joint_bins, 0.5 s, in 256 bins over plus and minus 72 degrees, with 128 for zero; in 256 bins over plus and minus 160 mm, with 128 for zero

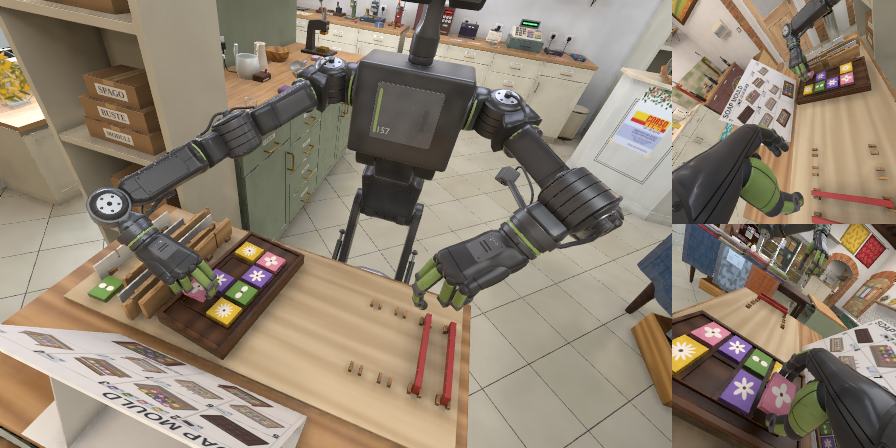R joints 74 26 -56 9 108 -95 -101, 583 -304 85, -7 22 -97, 15 97 21, 51, tips 15 12 124, 23 79 125, 7 78 126, -10 42 56, -22 42 51. L joints 72 36 -48 84 85 -84 -23, 557 155 250, 0 0 -100, -47 88 0, 60, tips 15 -9 125, 24 -84 125, 6 -84 126, -10 -40 66, -21 -39 59. Torso joints 457. Base. Camera 926 52 647, -75 -18 -64, -31 95 10

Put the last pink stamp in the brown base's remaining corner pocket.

115 145 133 169 131 141 142 97 128 128 128 128 128 128 128 128 128 128 128 128 128 128 128 128 128 128 128 128 128 128 162 128 128 128 128 128 128 128 128 128 128 128 128 128 128 128 128 128 128 128
